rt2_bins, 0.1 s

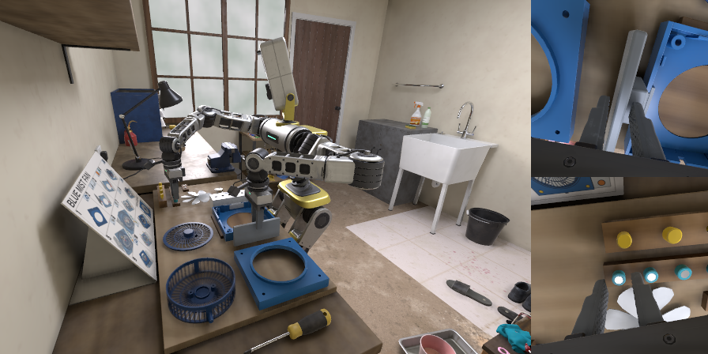R 525 -36 64, 0 0 -100, 12 -99 0, 28. L 312 320 87, -1 0 -100, -2 -100 0, 24. Base. Camera 590 959 514, -40 -84 -36, -91 42 3

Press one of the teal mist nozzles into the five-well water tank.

0 128 128 124 128 128 128 191 128 128 128 128 128 128 199 128 128 128
